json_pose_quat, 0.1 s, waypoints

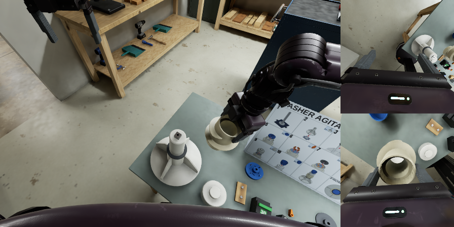R 410 -185 1008, 6 13 -99, -96 -25 -9, 87. L 522 276 1243, 0 0 -100, 0 -100 0, 110. Base. Camera 129 3 1465, 58 3 -81, 5 -100 0
{"right": {"position": [0.410, -0.185, 1.008], "rotation": [0.071, -0.792, 0.607, 0.018], "gripper": 0.087}, "left": {"position": [0.522, 0.276, 1.243], "rotation": [0.000, 1.000, 0.000, -0.002], "gripper": 0.110}, "base": [0.000, 0.000, 0.000]}

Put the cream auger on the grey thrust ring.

{"right": {"position": [0.403, -0.119, 1.103], "rotation": [0.098, -0.791, 0.603, 0.027], "gripper": 0.077}, "left": {"rotation": [0.000, 1.000, 0.000, -0.001]}}
